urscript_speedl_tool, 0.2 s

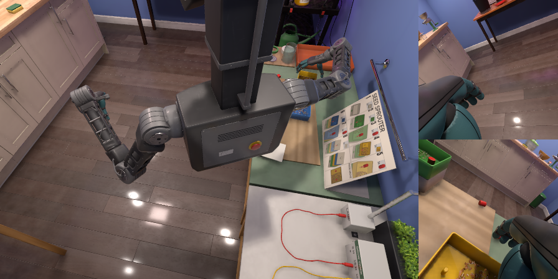R 589 922 1144, -1 100 0, -94 -1 35, 96, tips 15 -24 116, 21 118 117, 4 119 118, -13 119 114. L -525 846 809, 7 100 5, 31 3 -95, 96, tips 15 24 117, 21 -116 117, 4 -118 119, -13 -118 115. Base. Camera 1775, -1 81 59, 100 2 0

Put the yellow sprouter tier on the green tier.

speedl(in_tool([0.000, 0.003, 0.128, 0.00, 0.00, 0.00]), a=5) # right
rq_move(0) # right
set_thumb([0.000, 0.000, 0.000]) # right
set_index([0.000, 0.000, 0.000]) # right
set_middle([0.000, 0.000, 0.000]) # right
set_ring([0.000, 0.000, 0.000]) # right
speedl(in_tool([0.000, 0.000, 0.000, 0.00, 0.00, 0.00]), a=5) # left
rq_move(0) # left
set_thumb([0.000, 0.000, 0.000]) # left
set_index([0.000, 0.000, 0.000]) # left
set_middle([0.000, 0.000, 0.000]) # left
set_ring([0.000, 0.000, 0.000]) # left
set_base([0.000, 0.000, 0.00])
